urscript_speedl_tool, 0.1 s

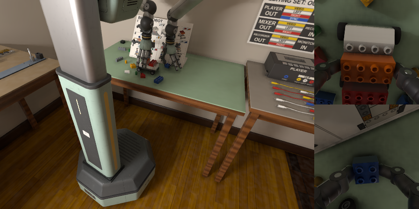R 110 533 1111, 2 100 0, 79 -1 -61, 25, tips 0 -23 144, 23 89 140, 0 20 146, -23 89 140. L -40 494 1062, 0 100 0, 36 0 93, 58, tips 0 39 144, 23 -78 145, 0 -36 146, -23 -78 145. Base. Camera 1299, 4 63 78, 100 -7 0

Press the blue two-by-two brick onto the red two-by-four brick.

speedl(in_tool([-0.065, -0.022, -0.185, 0.00, 0.00, -0.17]), a=5) # right
rq_move(235) # right
set_thumb([0.000, 0.000, 0.000]) # right
set_index([0.000, -0.012, 0.009]) # right
set_middle([0.000, 0.000, 0.000]) # right
set_ring([0.000, -0.012, 0.009]) # right
speedl(in_tool([-0.005, 0.003, -0.005, 0.00, 0.00, 0.00]), a=5) # left
rq_move(139) # left
set_thumb([0.000, 0.000, 0.000]) # left
set_index([0.000, 0.000, 0.000]) # left
set_middle([0.000, 0.000, 0.000]) # left
set_ring([0.000, 0.000, 0.000]) # left
set_base([0.000, 0.000, 0.00])
